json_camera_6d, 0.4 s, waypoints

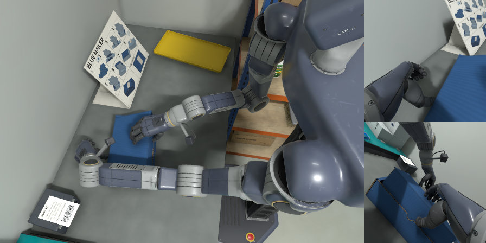R -140 70 946, -40 47 78, -88 4 -48, 61, tips 15 11 124, 21 88 126, 4 85 125, -13 85 121, -28 87 110. L -323 112 970, 14 17 98, 80 56 -21, 62, tips 15 -8 125, 21 -84 125, 4 -84 125, -12 -85 122, -27 -87 109. Base. Camera 1760, 1 -52 -85
{"right": {"position": [-0.140, 0.070, 0.946], "rotation": [0.259, 0.880, -0.399, -0.878, 0.042, -0.477], "gripper": 0.061, "thumb": [0.015, 0.011, 0.124], "index": [0.021, 0.088, 0.126], "middle": [0.004, 0.085, 0.125], "ring": [-0.013, 0.085, 0.121], "little": [-0.028, 0.087, 0.110]}, "left": {"position": [-0.323, 0.112, 0.970], "rotation": [0.583, -0.811, 0.056, 0.800, 0.561, -0.212], "gripper": 0.062, "thumb": [0.015, -0.008, 0.125], "index": [0.021, -0.084, 0.125], "middle": [0.004, -0.084, 0.125], "ring": [-0.012, -0.085, 0.122], "little": [-0.027, -0.087, 0.109]}, "base": [0.000, 0.000, 0.000]}

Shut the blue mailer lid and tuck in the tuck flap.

{"right": {"position": [-0.105, 0.075, 0.955], "rotation": [0.282, 0.854, -0.437, -0.925, 0.122, -0.359], "gripper": 0.056, "thumb": [0.014, 0.010, 0.124], "index": [0.021, 0.078, 0.125], "middle": [0.004, 0.084, 0.125], "ring": [-0.013, 0.085, 0.121], "little": [-0.027, 0.087, 0.110]}, "left": {"position": [-0.333, 0.105, 0.939], "rotation": [0.582, -0.811, 0.057, 0.801, 0.560, -0.210], "gripper": 0.061, "thumb": [0.016, -0.008, 0.125], "index": [0.021, -0.084, 0.125], "middle": [0.004, -0.084, 0.125], "ring": [-0.012, -0.085, 0.122], "little": [-0.027, -0.086, 0.109]}, "base": [0.000, 0.000, 0.000]}
